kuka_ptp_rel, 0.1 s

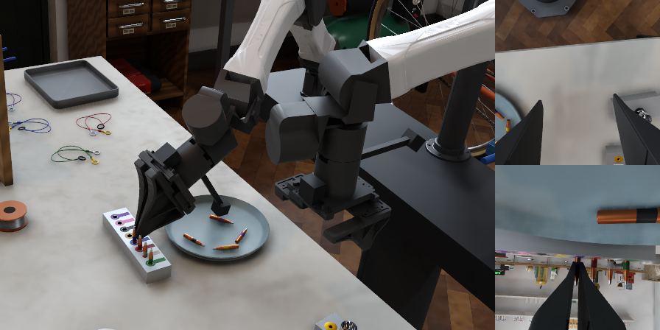R joints 34 51 76 -2 114 17, 611 0 36, 85 7 -52, -7 100 2, 5. L joints 14 27 81 75 88 18, 382 197 113, -6 -2 -100, -7 100 -1, 75. Camera 973 768 686, -49 -70 -52, -85 52 11

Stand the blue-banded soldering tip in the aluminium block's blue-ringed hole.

R: PTP_REL {A1 0.00, A2 0.04, A3 -0.09, A4 0.23, A5 0.00, A6 0.00}
R: GRIP(19.9)
